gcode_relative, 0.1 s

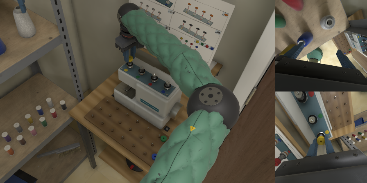R 963 -408 975, 0 0 -100, -61 79 0, 25. L 901 -9 1260, 0 0 -100, 0 -100 0, 110. Camera 178 -373 1715, 63 -6 -78, -7 -100 2

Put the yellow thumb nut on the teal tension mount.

T1 G91 G1 X0.0 Y0.0 Z0.0 A0.0 B0.0 C0.0 S18.3
